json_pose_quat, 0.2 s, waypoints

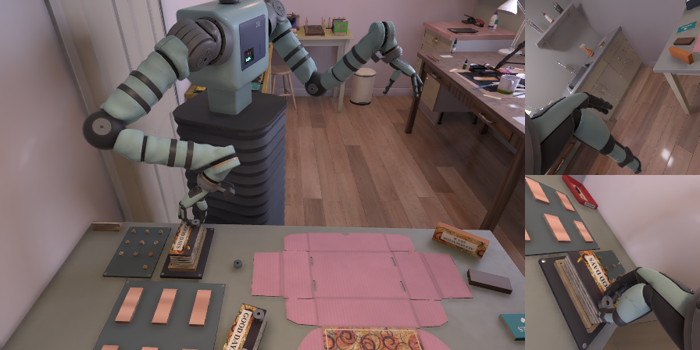R 68 -427 899, 0 0 -100, -78 -62 0, 18, tips 13 23 104, 20 53 106, 6 54 106. L 525 183 1116, 0 0 -100, -100 0 0, 81, tips 13 10 103, 18 -89 104, 3 -90 105. Base. Camera 525 -971 1519, -34 75 -57, 92 40 -3
{"right": {"position": [0.068, -0.427, 0.899], "rotation": [0.001, 0.901, -0.434, 0.001], "gripper": 0.018, "thumb": [0.013, 0.023, 0.104], "index": [0.020, 0.053, 0.106], "middle": [0.006, 0.054, 0.106]}, "left": {"position": [0.525, 0.183, 1.116], "rotation": [0.001, 0.707, -0.707, -0.001], "gripper": 0.081, "thumb": [0.013, 0.010, 0.103], "index": [0.018, -0.089, 0.104], "middle": [0.003, -0.090, 0.105]}, "base": [0.000, 0.000, 0.000]}

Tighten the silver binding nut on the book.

{"right": {"position": [0.068, -0.427, 0.898], "rotation": [0.001, 0.829, -0.559, 0.001], "gripper": 0.003, "thumb": [0.014, 0.030, 0.102], "index": [0.019, 0.051, 0.105], "middle": [0.006, 0.052, 0.105]}}
